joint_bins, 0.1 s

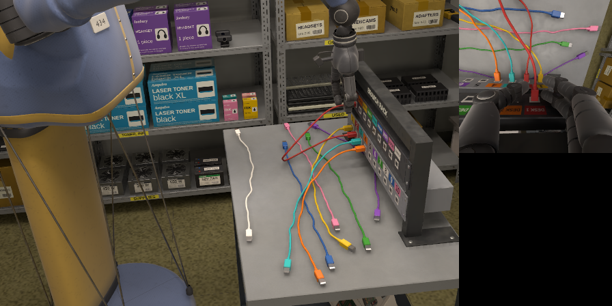R joints 108 11 -116 92 -62 15 63, 801 84 160, 4 8 -100, -32 94 7, 23, tips 0 -24 177, 15 22 178, -15 22 178. Torso joints 779. Base. Camera 882 -1335 802, -26 83 -49, 96 25 -7

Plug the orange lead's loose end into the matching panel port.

128 128 128 128 128 128 128 37 128 129 128 128 128 128 128 128 128 128 128 128 128
